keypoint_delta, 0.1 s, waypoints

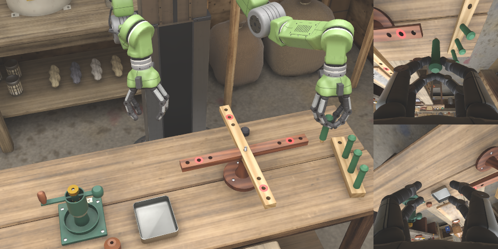R -116 1001 1007, 9 94 -33, 97 -15 -18, 55, tips 19 -35 146, 18 36 147, -18 35 146, -18 -35 147. L 414 980 948, 6 93 -35, 99 0 15, 13, tips 18 14 146, 18 -15 146, -18 -6 143, -18 6 143. Base. Camera 2003, 0 72 69, 100 0 0

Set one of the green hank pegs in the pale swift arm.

R500501500505499499497500501t500500500i500500500m500501500r500499500 L429470438485499495510499500t500484493i500522490m500512494r500488494 B500500500
